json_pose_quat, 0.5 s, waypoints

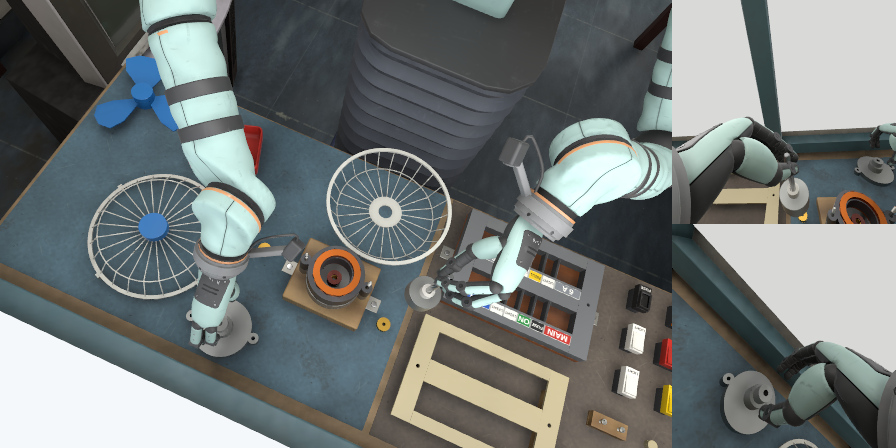R 640 -142 91, -1 0 -100, 100 -3 -1, 45, tips 12 10 104, 20 68 106, 5 68 105. L 510 106 235, 25 -60 -76, -93 -36 -3, 0, tips 13 -34 104, 20 -44 105, 5 -48 105. Base. Camera 714 -15 756, -38 -5 -93, -38 92 11
{"right": {"position": [0.640, -0.142, 0.091], "rotation": [0.003, -0.716, -0.698, 0.004], "gripper": 0.045, "thumb": [0.012, 0.010, 0.104], "index": [0.020, 0.068, 0.106], "middle": [0.005, 0.068, 0.105]}, "left": {"position": [0.510, 0.106, 0.235], "rotation": [0.185, 0.771, -0.535, 0.291], "gripper": 0.000, "thumb": [0.013, -0.034, 0.104], "index": [0.020, -0.044, 0.105], "middle": [0.005, -0.048, 0.105]}, "base": [0.000, 0.000, 0.000]}

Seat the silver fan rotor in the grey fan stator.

{"right": {"position": [0.646, -0.148, 0.083], "thumb": [0.013, 0.010, 0.104]}, "left": {"position": [0.512, 0.022, 0.231], "rotation": [0.110, 0.787, -0.560, 0.234], "thumb": [0.013, -0.045, 0.099], "index": [0.019, -0.041, 0.104], "middle": [0.005, -0.040, 0.102]}}
